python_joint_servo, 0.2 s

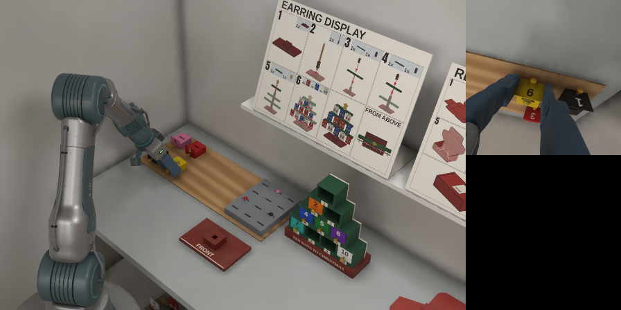R joints -35 25 113 -40 26 71, 547 273 27, 45 -3 -89, 6 100 0, 43. Torso joints 26. Base. Camera -416 -935 1277, 57 54 -62, 69 -72 0
arm.servo_j([-0.603, 0.442, 1.964, -0.693, 0.448, 1.248])
arm.gripper.move(0.043)
torso.move(0.026)
base.move(0.000, 0.000, 0.000)

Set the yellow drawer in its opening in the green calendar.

arm.servo_j([-0.595, 0.384, 1.953, -0.613, 0.494, 1.153])
arm.gripper.move(0.040)
